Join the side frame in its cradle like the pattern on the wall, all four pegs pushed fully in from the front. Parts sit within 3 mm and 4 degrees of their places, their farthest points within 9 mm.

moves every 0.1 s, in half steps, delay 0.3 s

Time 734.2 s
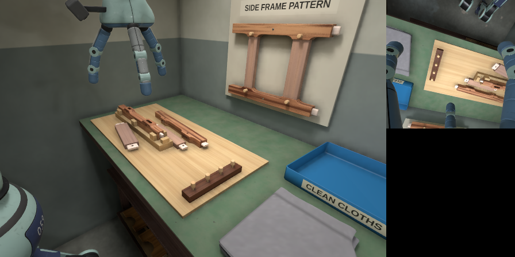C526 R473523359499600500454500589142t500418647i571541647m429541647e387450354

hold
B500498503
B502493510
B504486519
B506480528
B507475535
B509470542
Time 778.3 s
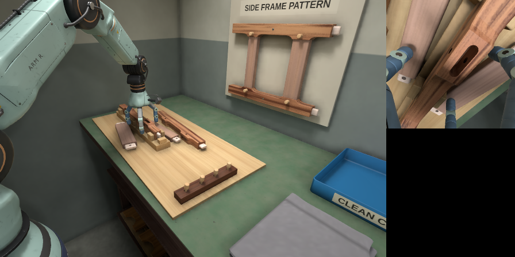C526 R446599467501600499424500435120t500432646i559534647m442534647e432489395

R501456499
R499448501
R489450524504504502500
R482454553508508500500
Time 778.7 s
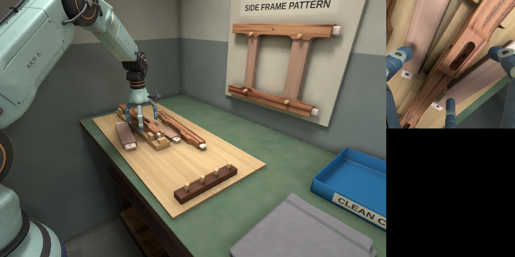C526 R446595467501600500424500435120t500432646i559534647m441534647e431487394

R485462580513512499500
R496474598518512499500
R503488610523512501500
R504502609525512501500
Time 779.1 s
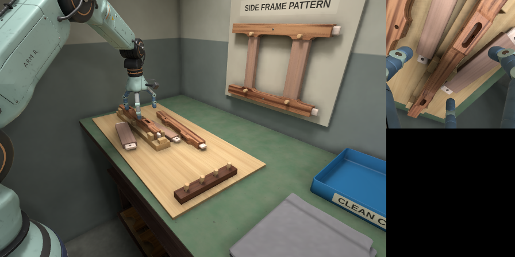C526 R444584475501600504422503438120t500432646i559534647m441534647e430485393

R504514606527514502500
R503524593524514502500
R498540568517512503500
R493552539510510505500
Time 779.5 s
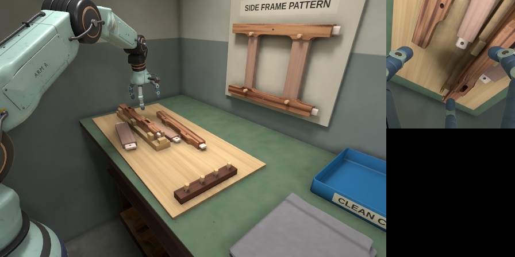C526 R444582499502598520416513447120t500432646i559534647m441534647e429497402

R494550520506506503500
R497540506
R500522500
hold
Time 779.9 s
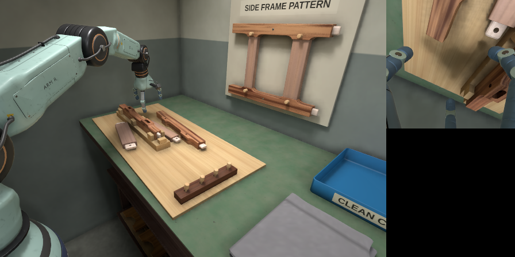C526 R444591512502596530412515456120t500432646i559534647m441534647e428513409

hold
hold
R497506503
R496514504
R497520503500502500500
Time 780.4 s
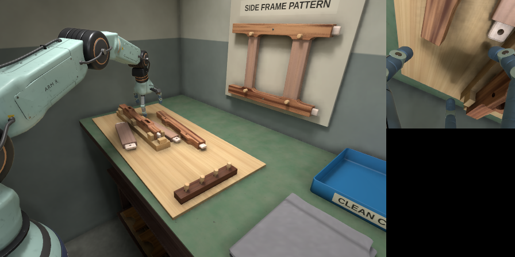C526 R444595512502595530412515456120t500432646i559534647m441534647e428515410

R499522501
R500522500500500500500
R500522500
R500518500
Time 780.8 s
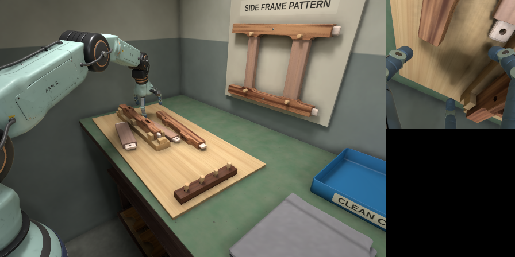C526 R443598513502595530411516457120t500432646i559534647m441534647e428517410

R501510499
R504504496
R510500493
R517500492
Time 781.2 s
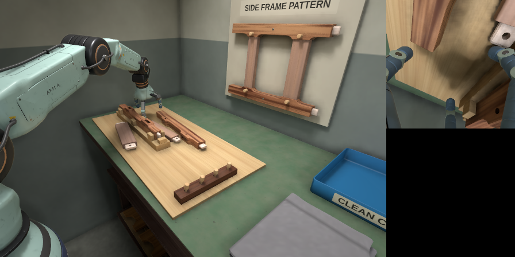C526 R443602513502595530411515457120t500432646i559534647m441534647e428519411

R521500491
R526500489
R530500488
R530500488
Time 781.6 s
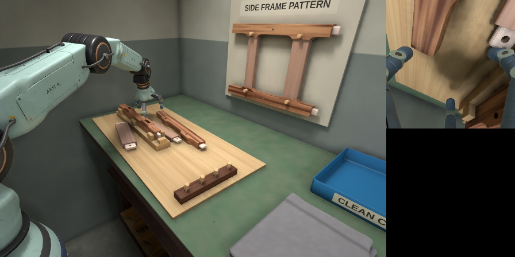C526 R445603511502595530411516457120t500432646i558534647m441534647e429518410

R530500488
R529500487i502500499
R527500485
R529500487
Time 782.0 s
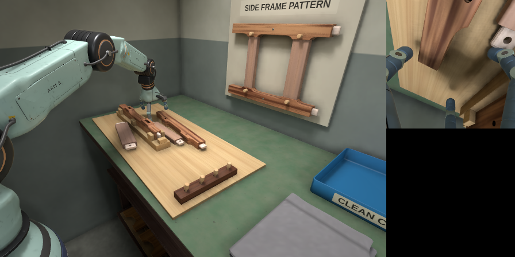C526 R451603509502595530411515457120t500432646i558534647m441534647e432516409

R529500487i502500500
R529500484
R529500484
R526500484
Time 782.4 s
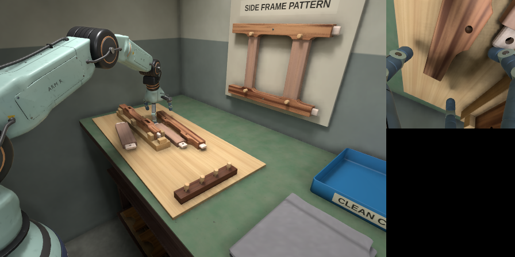C526 R457603506502595530411515457120t500432646i559534646m441534647e435514407

R523500484
R519500482
R512500483
R506500489
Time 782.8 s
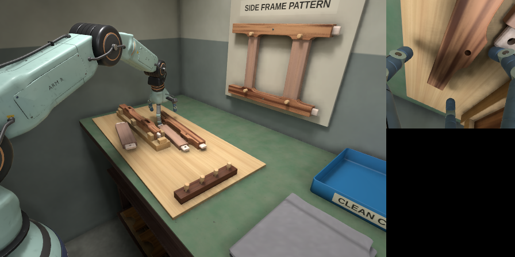C526 R463603502502595530411515457120t500432646i559534647m441534647e439511405

hold
Ri501500500
hold
Ri499500500
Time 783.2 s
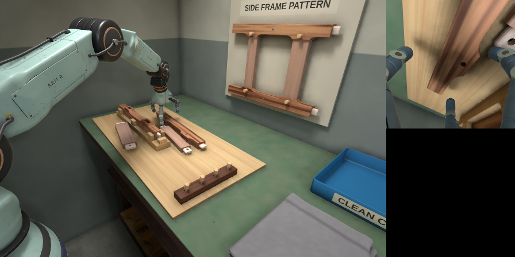C526 R466602499502595530411515457120t500432646i559534647m441534647e440509404

R506500494i499500500
R513500488
R520500484
R523502481i501500500
R522502477
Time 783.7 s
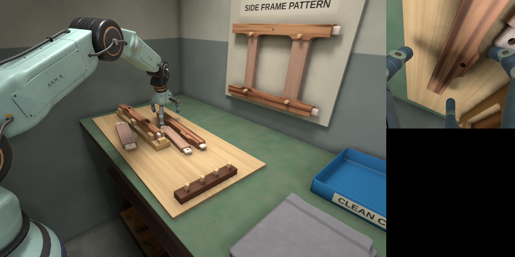C526 R467603498502595530411515457120t500432646i559534647m441534647e440508403

R522500474i502500500
R522500471
R518500469
R518500469
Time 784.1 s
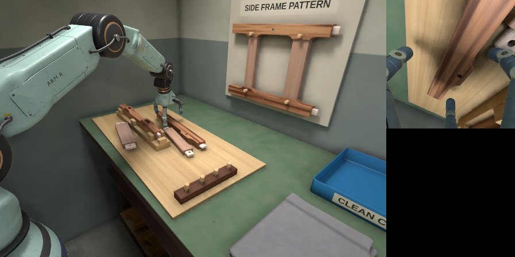C526 R471603495502595530411515457119t500432646i558534647m441534647e443505401

R518500467i502500499
R516500468
R514500468i502501499
R511500468
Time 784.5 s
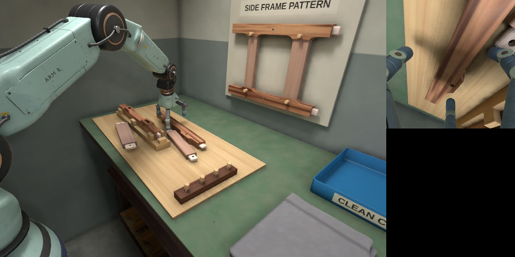C526 R475603487502595530411515457120t500432646i558534647m441534647e445501398

R511500468
R511500468
R511500471
R509500478i501500500
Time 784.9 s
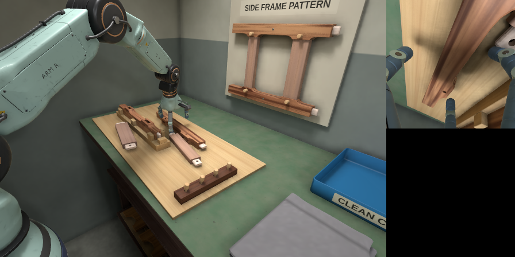C526 R478603480502595530411515457120t500432646i559534646m441534647e447496394

R506500483
R500498492
R497492500
R498482504
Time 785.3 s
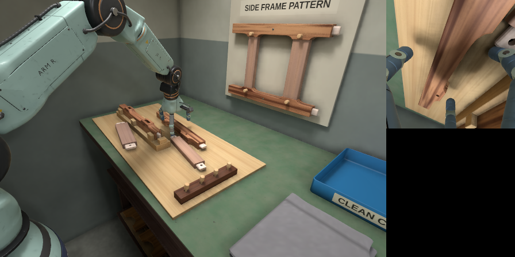C526 R480602474502595530411515457121t500432646i559534646m441534647e448492391

R500474503i500500501
R500470500i499500500
R499474499
R500484500
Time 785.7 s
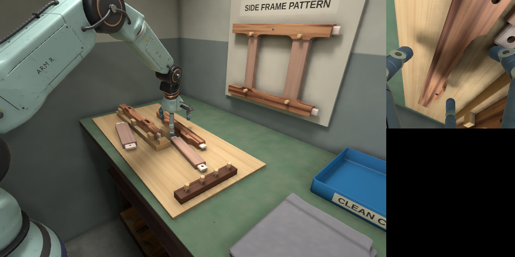C526 R480601473502595530411515457121t500432646i560534646m441534647e447491390

hold
hold
hold
R502494484497500500500t500506500i494497500m505497500
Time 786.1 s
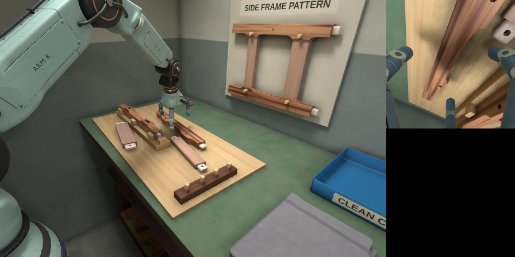C526 R480595473502595530411515457120t500432646i559534646m441534647e447488388

R504488466494502500500t500512500i489494500m510494500
R511488451492502500500t500511500i489494500m510494500
R520490437490502501500t500508500i489493500m510494500
R527496427487502501500t500504500i489493500m510494500
